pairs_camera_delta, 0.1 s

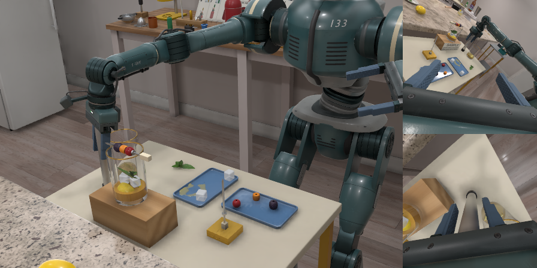R -258 42 1239, -8 93 36, -50 -35 79, 48. L 355 -94 1097, -96 19 19, -1 -74 67, 110. Base. Camera 695, -6 -90 -44

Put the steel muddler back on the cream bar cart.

R: position x=+2 y=-22 z=-9 rotation rx=+0.1 ry=+0.0 rz=-0.1 | L: position x=+0 y=+0 z=+0
